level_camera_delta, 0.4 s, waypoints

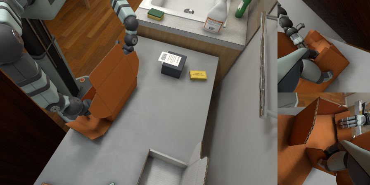R -159 725 338, 35 90 -26, 32 14 94, 0, tips 13 36 104, 18 46 105, 4 45 104, -10 44 102. L -111 731 582, -9 99 -14, 50 16 85, 34, tips 13 -24 104, 18 -70 105, 4 -71 105, -11 -69 102. Base. Camera 773, 0 84 54, 100 0 0

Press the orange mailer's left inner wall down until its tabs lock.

R499506498500500501500t503527486i498481491m500496498r499500500 L501502501500500500480t503473489i499519497m500511498r500506500
